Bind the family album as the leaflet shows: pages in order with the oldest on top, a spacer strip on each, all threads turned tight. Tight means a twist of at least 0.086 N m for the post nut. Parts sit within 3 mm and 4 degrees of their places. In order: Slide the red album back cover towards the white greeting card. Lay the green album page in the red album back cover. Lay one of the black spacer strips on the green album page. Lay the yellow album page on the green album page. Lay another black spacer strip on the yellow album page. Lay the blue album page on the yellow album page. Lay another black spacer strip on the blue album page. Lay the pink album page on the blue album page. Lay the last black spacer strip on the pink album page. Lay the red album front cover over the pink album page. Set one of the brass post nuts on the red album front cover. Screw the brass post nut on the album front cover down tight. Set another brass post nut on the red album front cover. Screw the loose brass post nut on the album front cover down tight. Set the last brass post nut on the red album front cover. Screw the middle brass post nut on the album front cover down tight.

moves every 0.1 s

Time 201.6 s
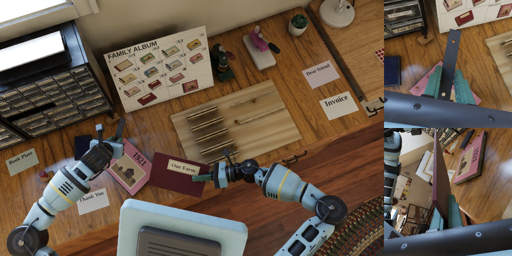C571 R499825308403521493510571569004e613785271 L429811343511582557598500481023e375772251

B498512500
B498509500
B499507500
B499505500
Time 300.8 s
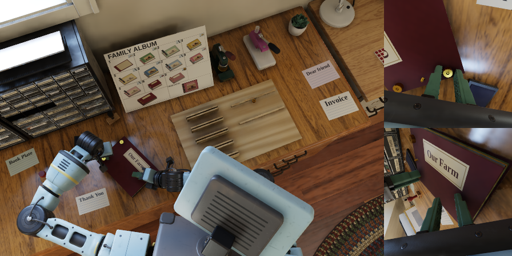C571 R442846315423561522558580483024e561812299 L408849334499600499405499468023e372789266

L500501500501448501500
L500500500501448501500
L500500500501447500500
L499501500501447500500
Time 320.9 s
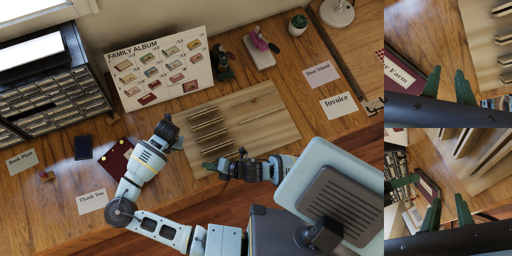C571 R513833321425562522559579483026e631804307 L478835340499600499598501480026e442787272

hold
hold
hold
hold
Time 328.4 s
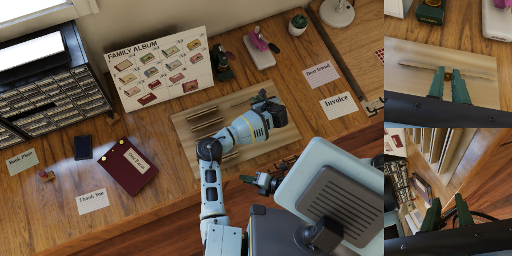C571 R548828308427562529558579477026e663789308 L569843400477571567595501531014e515802326

L486482487499516500500
L485488486499518499500
L486491486500518499500
L486491486500518500500
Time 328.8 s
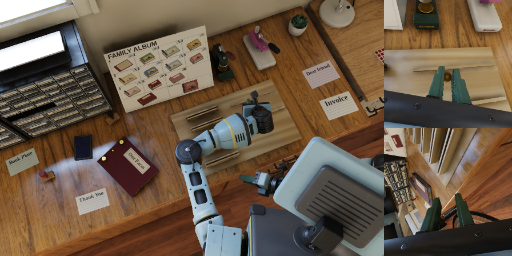C571 R548828308427562529558579477026e663789308 L563838394496571570600501505014e497800323

L486491486499518500500e462491487
L486490486499518500500e462490485
L486491485500518499500e464492483
L486491485500518499500
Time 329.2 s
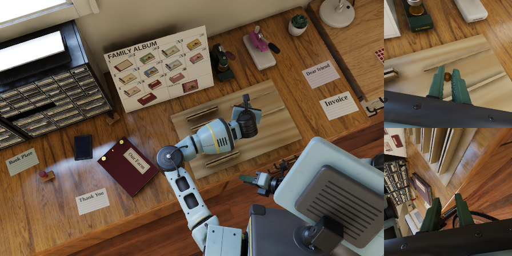C571 R548828308427562529558579477026e663789308 L557834387515571569598501478014e481796317

L485490485500518500500
L485491485500518500500
L486491485499518499500
L486491486499517499500
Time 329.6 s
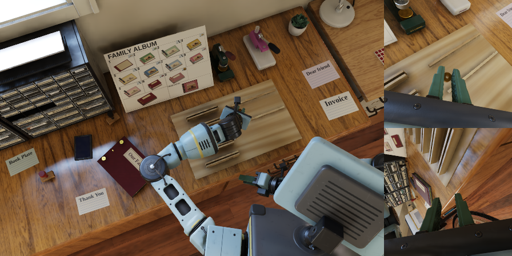C571 R548828308427562529558579477026e663789308 L551830381533571562588500453014e467793308

L489492488500514500500
L492494491500510500500
L496497495500506500500
hold
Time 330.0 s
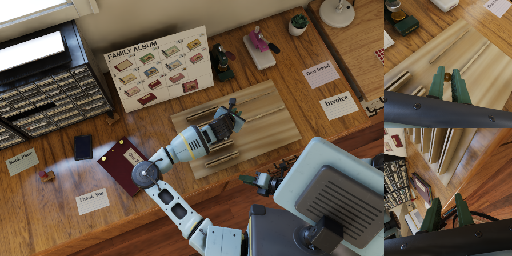C571 R548828308427562529558579477026e663789308 L548827378540571558581501442014e461792303

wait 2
B500501500
B499503501
B498507502
B498511503
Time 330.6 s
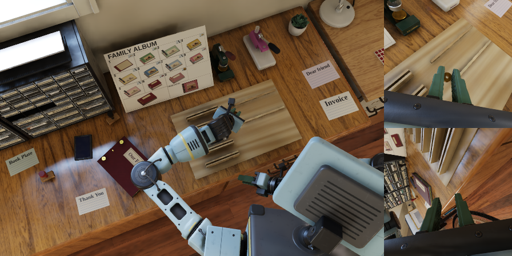C571 R546828307427562528558579477026e662789308 L546828378540571558582501442014e460792302

B497515504
B496518505
B496521506
B495524506
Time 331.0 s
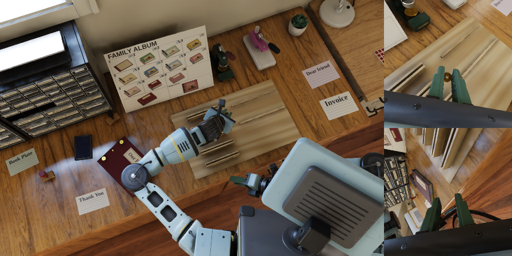C571 R537828306426562527558579478026e653789309 L536828376539571558583501444014e451792300

B494527507
B493529508
B493532509
B493534509
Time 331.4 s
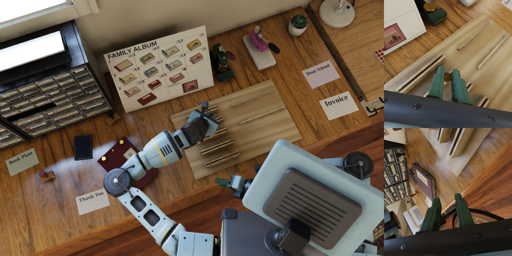C571 R523828304426562526558579480026e638789310 L520828374538571559584501446014e436792296

B493536510
B492537510
B492538510
B491539510
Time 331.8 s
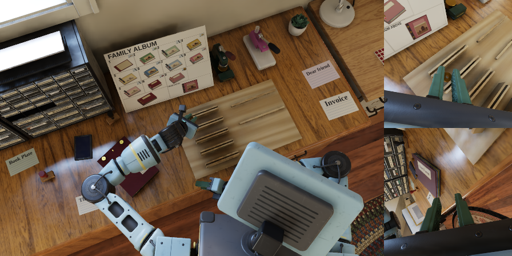C571 R504828301425562523559579481026e619789310 L499828371536571560585501448014e418792290

B491539511
B491539511
B492538511
B492538510
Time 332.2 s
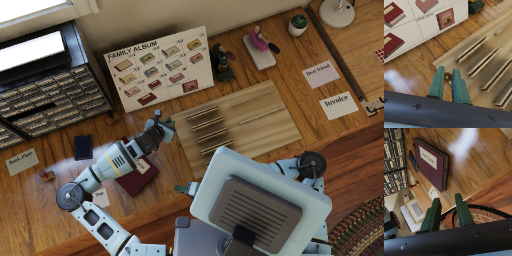C571 R484828297424562521560578483026e599789310 L477828367534571561587501451014e398792284

B492537510
B492536510
B493534509
B493532509
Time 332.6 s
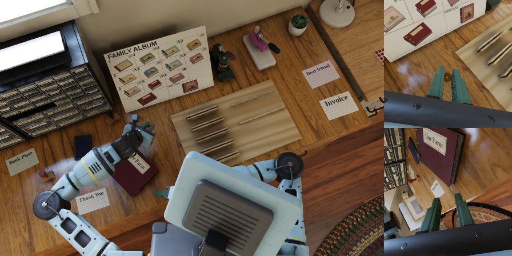C571 R465828293424562519560578485026e580789309 L456828363532571562588501453014e380792277

B493530508
B494527507
B495524507
B496521506
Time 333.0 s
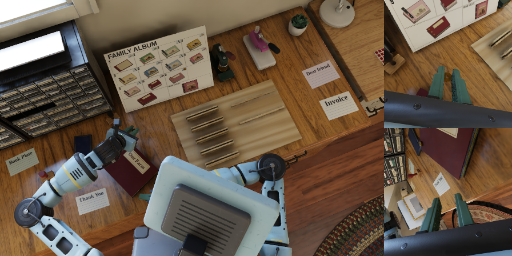C571 R452828290423562517561578486026e566789308 L441828359531571563590501455014e367792272

B496518505
B497515504
B498511503
B498507502
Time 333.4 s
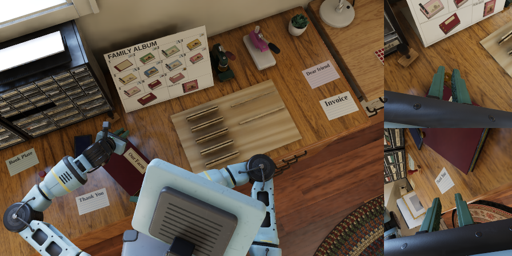C571 R444828288423562516561578487026e558789308 L432828357530571564590501457014e360792268

B499504501
hold
hold
R500501503 L500501500500501500500
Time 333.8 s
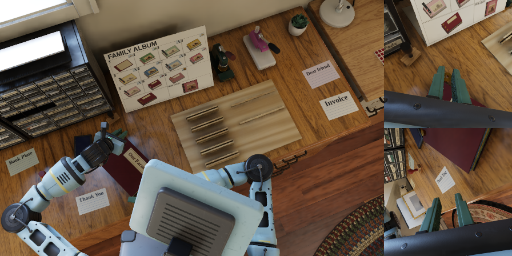C571 R443828287423562516561578487026e557789307 L431828357530571564590501457014e358792268

R500506514500501500500 L497501499500505500500
R499512528500503500500 L492503498500510500500
R498518541500504500500 L488505497500515500500
R498522548500504500500 L487506497500518499500
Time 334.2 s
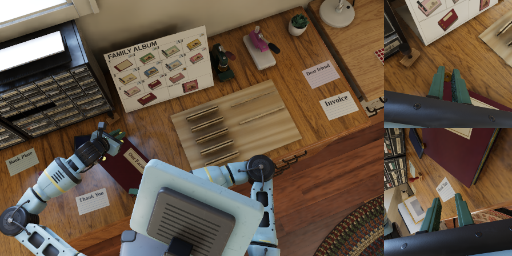C571 R442832298424562518560578485026e559791307 L428829356538571559583501445014e356792265

R499523548500504501500 L486506496500519499500
R500523540500503501500 L486507495500519500500
R500522524501502500500 L486507495500519500500
R500521509 L486507495500520500500
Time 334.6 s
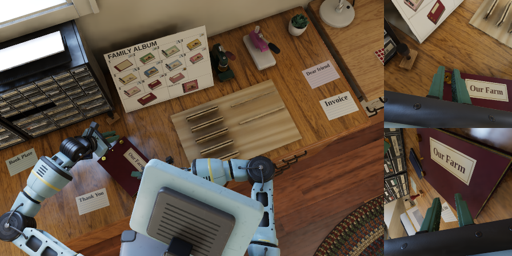C571 R442842315424561522559579483026e560796307 L422832354554571546565500424014e354793261

R500516501 L485507495500520500500
R500511499 L485506495500520500500
L486506495500520500500
R499506500 L485508495500519500500
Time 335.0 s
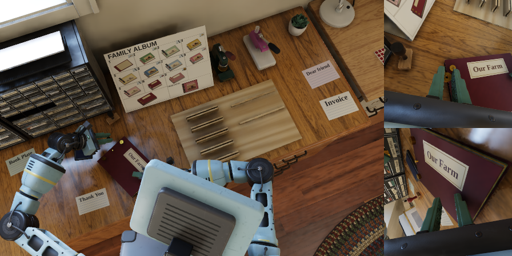C571 R442846315424561523559579483024e560799306 L416834352565571528540500408014e356796263

L484508495500519500500
L485509495500518500500
L489515497500514500500
L493520498500508500500
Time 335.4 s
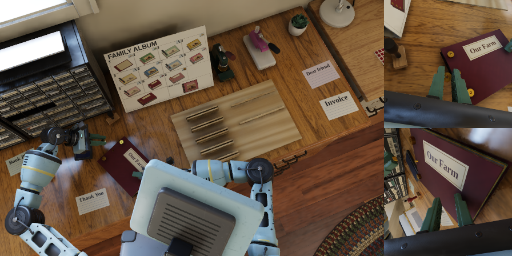C571 R442846315424561523559579483024e560799306 L411837350570570513518500402014e359799267

L497515499
hold
L500500501500500501500
L499500501
